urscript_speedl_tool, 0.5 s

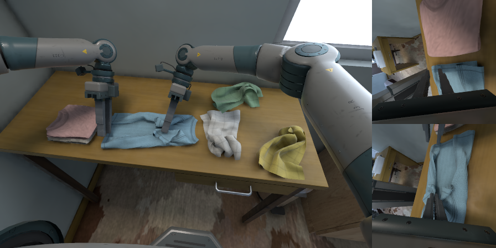R -74 536 382, -33 73 -60, 0 64 77, 4. L -281 517 358, -8 77 -64, 9 64 76, 28. Base. Head 7 53. Camera 1408, 0 80 60, 100 0 0

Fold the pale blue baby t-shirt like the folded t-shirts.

speedl(in_tool([0.000, 0.000, 0.000, 0.00, 0.00, 0.00]), a=5) # right
rq_move(244) # right
speedl(in_tool([0.000, -0.052, -0.018, -0.65, 0.00, 0.00]), a=5) # left
rq_move(214) # left
set_base([0.000, 0.000, 0.000])
set_head([0.00, 0.00])
